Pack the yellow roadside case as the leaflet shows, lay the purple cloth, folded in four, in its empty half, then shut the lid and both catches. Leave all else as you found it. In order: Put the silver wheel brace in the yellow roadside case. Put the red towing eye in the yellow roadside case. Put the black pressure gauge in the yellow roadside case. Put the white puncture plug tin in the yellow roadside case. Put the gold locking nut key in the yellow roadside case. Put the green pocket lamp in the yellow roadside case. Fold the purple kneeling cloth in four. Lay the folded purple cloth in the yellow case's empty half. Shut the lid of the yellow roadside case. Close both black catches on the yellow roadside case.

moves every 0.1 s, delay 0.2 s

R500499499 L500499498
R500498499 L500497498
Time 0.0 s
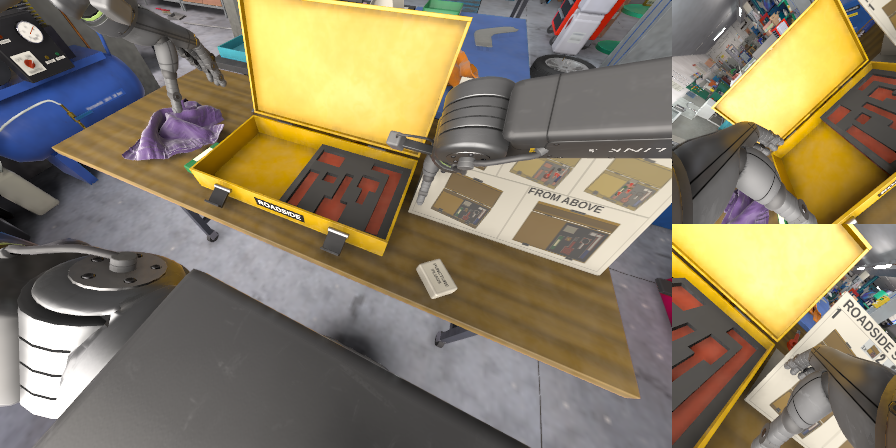C556 R545574326500600500544500590081t513490603i518589604m503590605r489590602l476588586e593505262 L443543349500600500456500410080t513510603i518411604m503411605r489410602l476412586e385520274 E526556

R501493499e500494501 L501493499e500494501
R501486498e500487500 L501486499e500487501
R501479498e500479500 L501479499e500479501
R500472498e500475500 L500472498e500475501
R500467499e500471499 L500467498e501472502
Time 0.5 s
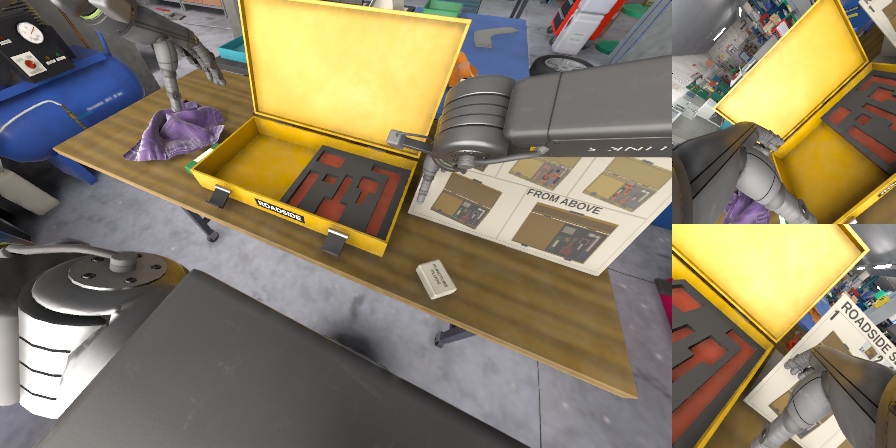C556 R545574326500600500544500590081t513490603i518589604m503590605r489590602l476588586e593505261 L443543349500600500456500410080t513510603i518411604m503411605r489410602l476412586e385520274 E526556

R500466499e500471499 L500466498e501472502
R501470499e500472500 L501469499e500473502
R501471499e500472500 L501470499e500472502
R501471499e500472501 L501471499e500472501
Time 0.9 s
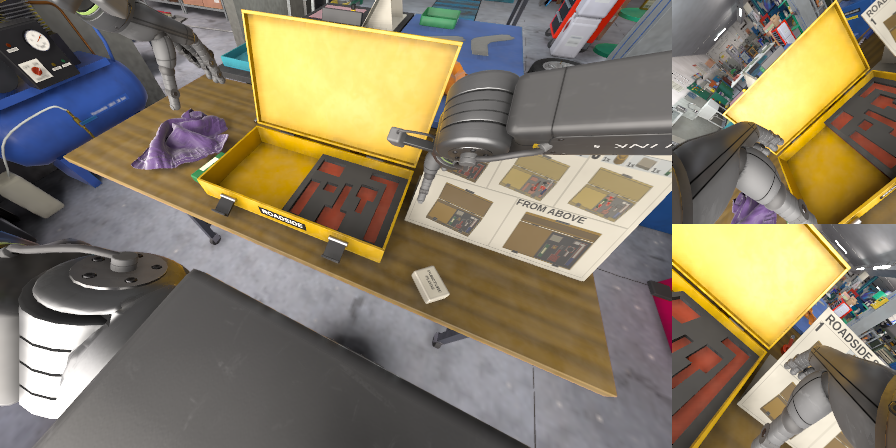C556 R545572326500600500544500590081t513490603i518589604m503590605r489590602l476588586e593504261 L443541349500600500456500410080t513510603i518411604m503411605r489410602l476412586e385519274 E526556

R500471499e499471501 L500471499e500471500
R500471498e499472501 L500471498e500472500
R500471498e499472501 L500471498e500472500
R500472498e500473501 L501472498e500472501
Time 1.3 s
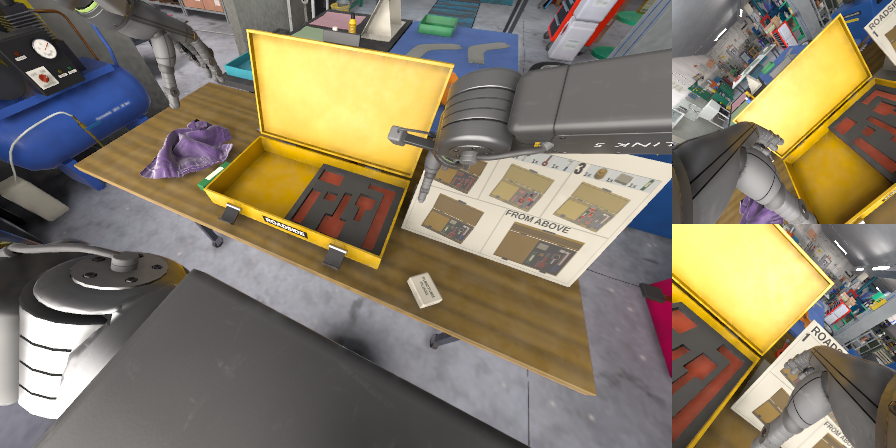C556 R545572326500600500544500590081t513490603i518589604m503590605r489590602l476588586e593504261 L443541349500600500456500410080t513510603i518411604m503411605r489410602l476412586e385519274 E526556

R501472499e500472501 L501471498e500472501
R501471499e500472501 L501471499e500472501
R501471499e500472501 L500471499e500472501
R500472498e500472501 L500471499e500471500
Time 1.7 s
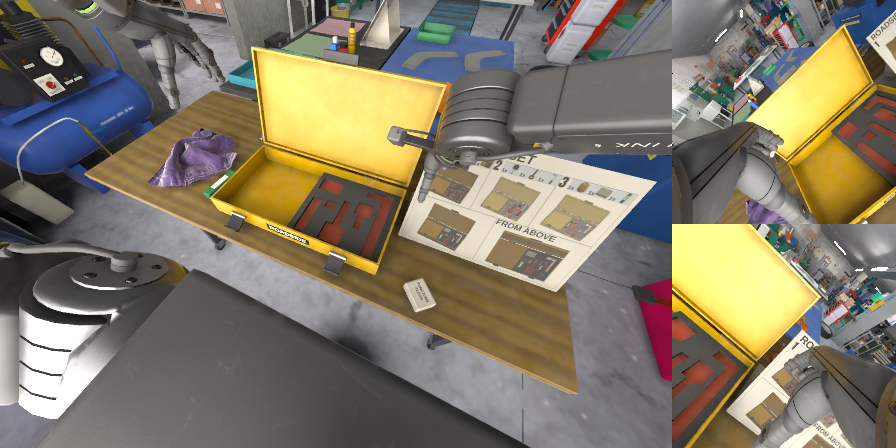C556 R545572326500600500544500590081t513490603i518589604m503590605r489590602l476588586e593504261 L443541349500600500456500410080t513510603i518411604m503411605r489410602l476412586e385519274 E526556

R500475498e499473502 L500474498e500472499
R500480498e499477502 L501479498e500475499
R501487499e499485502 L501487498
R501494499
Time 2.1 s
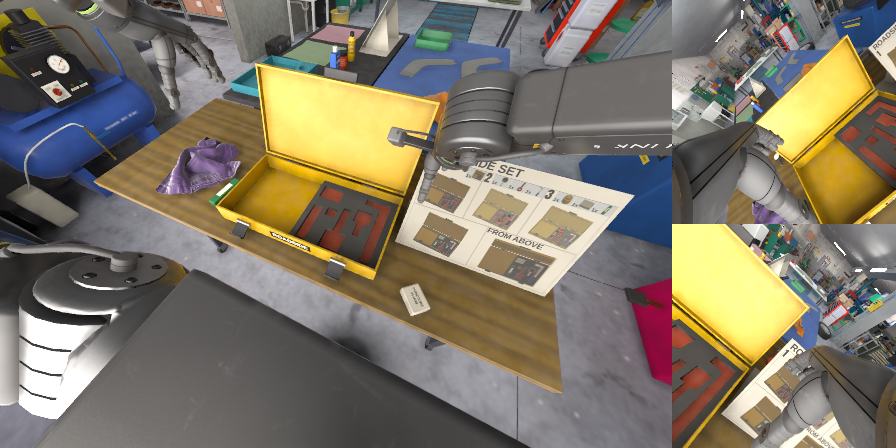C556 R545573326500600500544500590081t513490603i518589604m503590605r489590602l476588586e593504261 L443542349500600500456500410080t513510603i518411604m503411605r489410602l476412586e385519274 E526556

hold
hold
hold
hold
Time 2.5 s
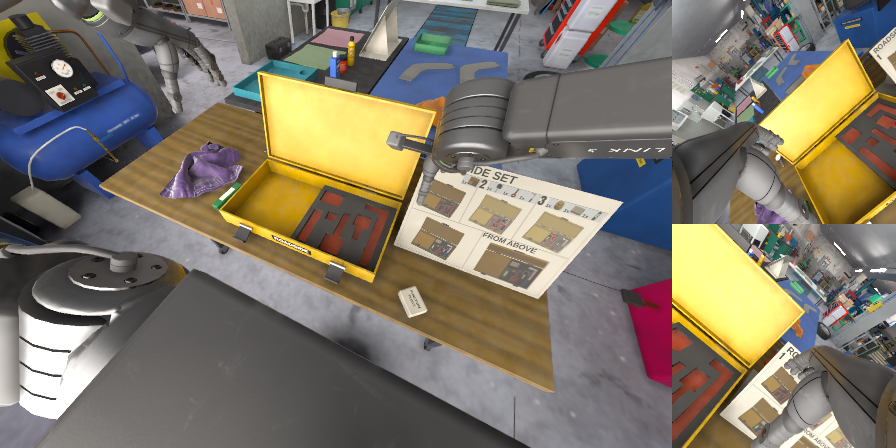C556 R545574326500600500544500590081t513490603i518589604m503590605r489590602l476588586e593505262 L443543349500600500456500410080t513510603i518411604m503411605r489410602l476412586e385519274 E526556

B500498502
B499492506
B499484511
B499476516
B498469520
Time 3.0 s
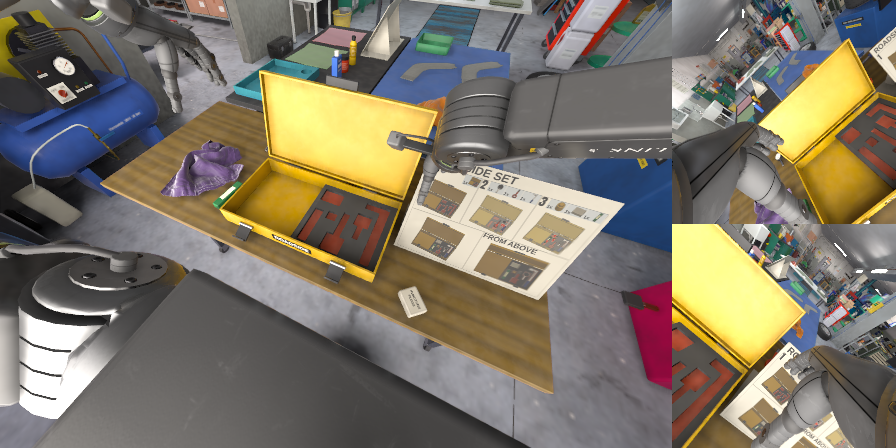C556 R546574326500600500544500590081t513490603i518589604m503590605r489590602l476588586e593505261 L444543348501600500456500410080t513510603i518411604m503411605r489410602l476412586e385519274 E526556

B498462525
B498456530
B498450535
B497444538
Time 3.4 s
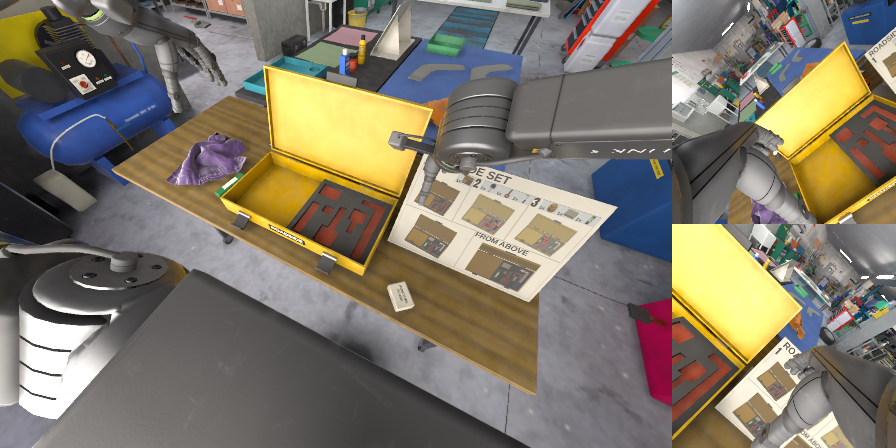C556 R546574326500600500544500590081t513490603i518589604m503590605r489590602l476588586e592505261 L444543348500600500456500410080t513510603i518411604m503411605r489410602l476412586e384519276 E526556

B498440541
B498436543
B498432545
B497430547
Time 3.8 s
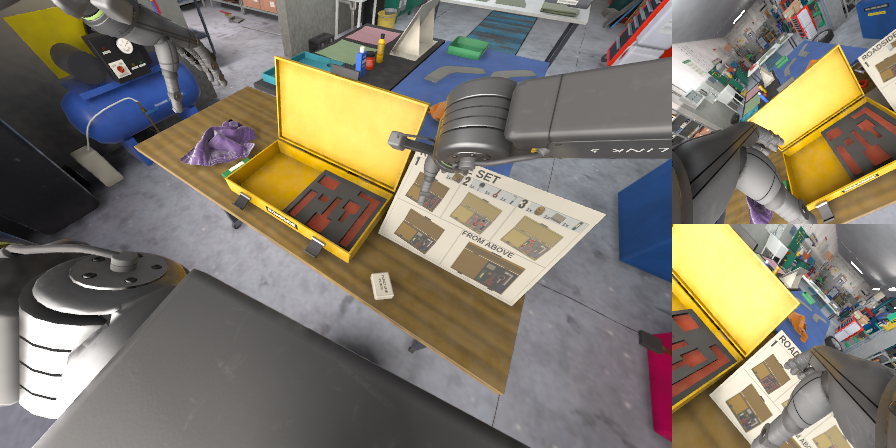C556 R546574326500600500544500590081t513490603i518589604m503590605r489590602l476588586e591505261 L444543349500600500456500410080t513510603i518411604m503411605r489410602l476412586e383519277 E526556

B498428549
B498427550
B498427550
B498428549
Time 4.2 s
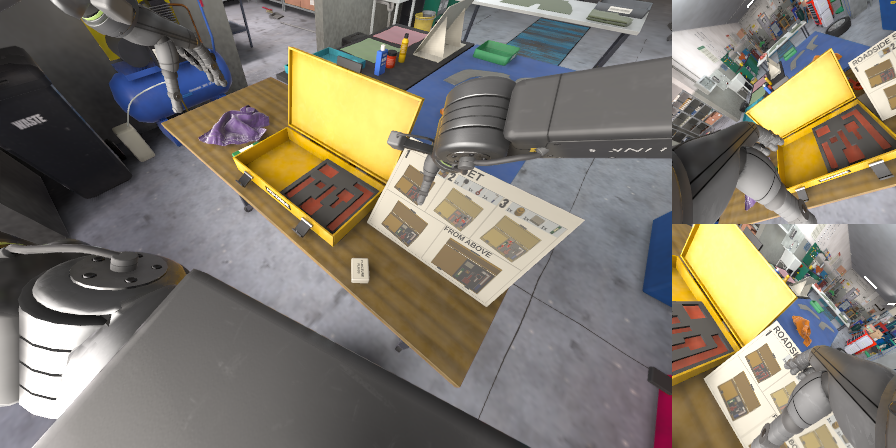C556 R545574326500600500544500590081t513490603i518589604m503590605r489590602l476588586e591505262 L444543349500600500456500410080t513510603i518411604m503411605r489410602l476412586e383519278 E526556

B498430548
B498432546
B497435544
B497439542
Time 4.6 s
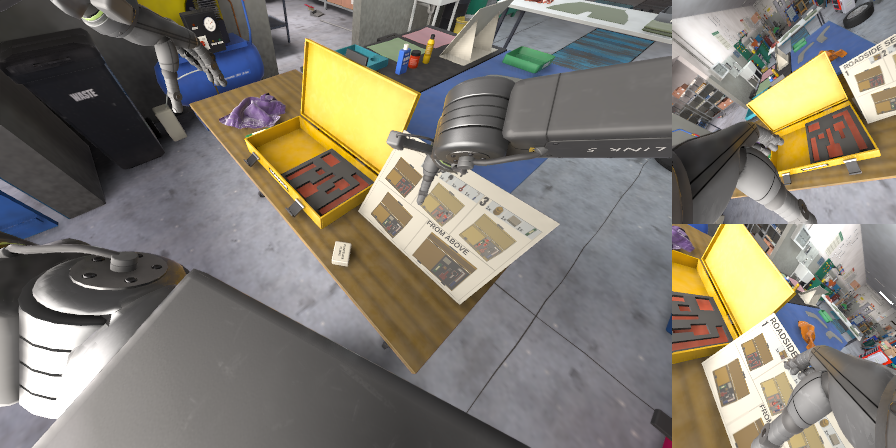C556 R545574327500600500544500590081t513490603i518589604m503590605r489590602l476588586e590505262 L443543349500600500456500410080t513510603i518411604m503411605r489410602l476412586e383519278 E526556

B498444539
B498449535
B498454531
B498461526
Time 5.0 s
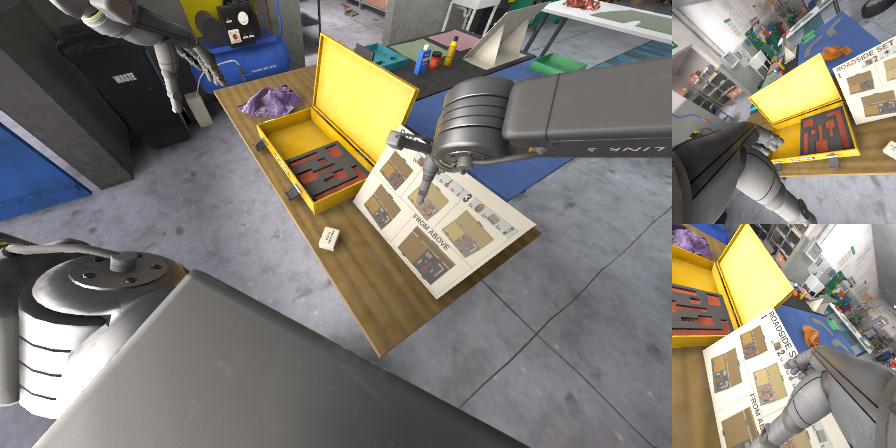C556 R545574327500600500544500590081t513490603i518589604m503590605r489590602l476588586e591505262 L443543349500600500456500410080t513510603i518411604m503411605r489410602l476412586e383519277 E526556

B498468522
B498475517
B499482512
B500490507
